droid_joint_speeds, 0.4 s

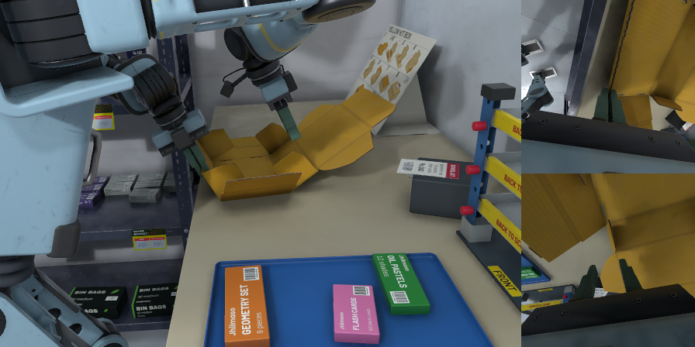R joints 115 18 -110 104 69 -80 118, 493 -73 149, 35 -17 -92, 45 89 0, 40. L joints 69 30 -86 130 30 -91 -21, 341 49 62, 36 -17 -92, 83 -39 39, 3. Torso joints 459. Base. Camera -72 -806 454, 50 77 -40, 82 -56 -5

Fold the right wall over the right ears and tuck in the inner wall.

[0.00, 0.00, 0.00, 0.00, 0.00, 0.00, 0.00, 0.64, -0.01, -0.05, -0.01, -0.01, -0.01, -0.03, 0.02, 1.00, 0.000, 0.000, 0.000, 0.000]
